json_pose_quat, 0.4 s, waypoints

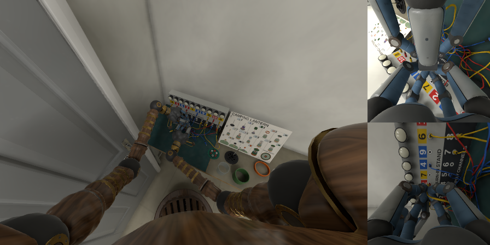R 653 -137 170, 84 -54 -3, 36 61 -71, 0, tips 0 -15 177, 9 -1 173, 1 5 176, -10 -1 174. L 687 -144 183, -6 -75 -66, -39 63 -68, 0, tips 0 9 178, 14 -4 178, 1 -7 177, -11 0 179. Base. Head -10 54. Camera 108 -13 983, 57 -11 -81, -18 -98 0
{"right": {"position": [0.653, -0.137, 0.170], "rotation": [0.542, -0.078, 0.715, -0.435], "gripper": 0.000, "thumb": [0.000, -0.015, 0.177], "index": [0.009, -0.001, 0.173], "middle": [0.001, 0.005, 0.176], "ring": [-0.010, -0.001, 0.174]}, "left": {"position": [0.687, -0.144, 0.183], "rotation": [0.108, 0.169, -0.895, 0.398], "gripper": 0.000, "thumb": [0.000, 0.009, 0.178], "index": [0.014, -0.004, 0.178], "middle": [0.001, -0.007, 0.177], "ring": [-0.011, 0.000, 0.179]}, "base": [0.000, 0.000, 0.000], "head": [-0.183, 0.948]}

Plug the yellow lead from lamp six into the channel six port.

{"right": {"position": [0.654, -0.138, 0.171], "rotation": [0.542, -0.078, 0.715, -0.436], "thumb": [0.000, 0.002, 0.166], "index": [-0.010, 0.000, 0.160], "middle": [0.000, -0.020, 0.157], "ring": [0.010, 0.000, 0.160]}, "left": {"position": [0.686, -0.144, 0.183], "rotation": [0.107, 0.168, -0.896, 0.397], "gripper": 0.022, "thumb": [0.000, 0.020, 0.179], "index": [0.022, 0.000, 0.180], "middle": [0.000, -0.021, 0.179], "ring": [-0.021, 0.000, 0.179]}, "head": [-0.182, 0.947]}
